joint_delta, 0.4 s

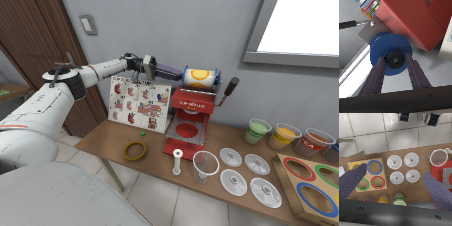R joints 155 26 -125 81 -36 102 -138, 405 -174 436, 0 0 -100, 0 100 0, 128. L joints 97 57 -99 47 -8 75 144, 633 336 327, 42 -88 -21, 49 42 -76, 44. Torso joints 299. Base. Head 34 37. Camera 142 49 522, 66 45 -60, 56 -83 0

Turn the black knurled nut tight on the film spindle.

L501500499500501500500489
